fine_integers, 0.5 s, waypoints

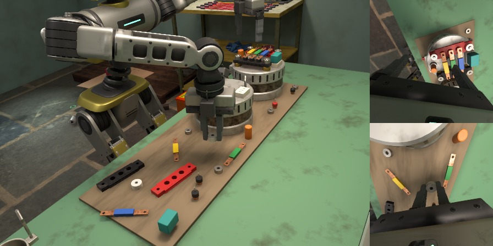R 521 -169 913, 0 0 -100, 92 40 0, 24. L 390 270 1032, 0 0 -100, 88 -48 0, 110. Base. Camera 890 -689 1338, -56 64 -52, 79 61 -10
52147,-16923,91270,17235,26242,-65,2412,39023,26982,103202,27048,15949,-1,11000,0,0,0

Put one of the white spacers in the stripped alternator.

51267,-6677,101594,17240,26257,-95,1822,39016,26995,103201,27046,15946,0,11000,-1,0,0
